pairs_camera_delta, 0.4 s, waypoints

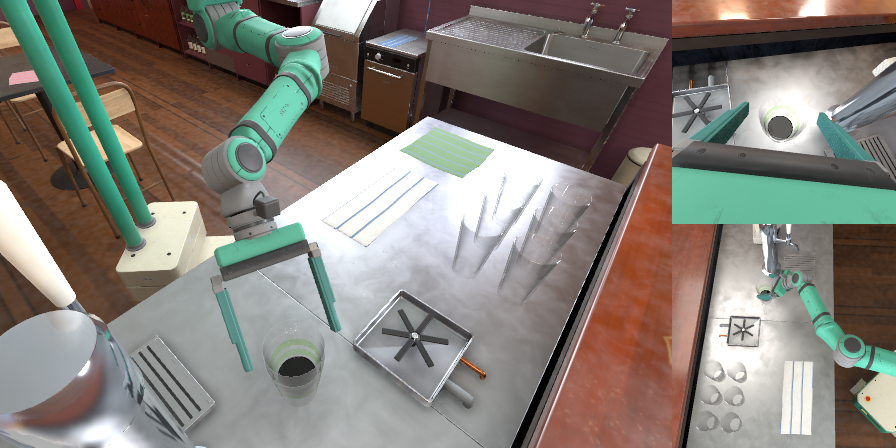R -65 175 534, 31 95 1, -89 30 -35, 128. Camera 641, 2 -74 -67

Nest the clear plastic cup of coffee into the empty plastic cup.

position x=-15 y=-58 z=-13 rotation rx=+0.0 ry=+0.0 rz=+0.1
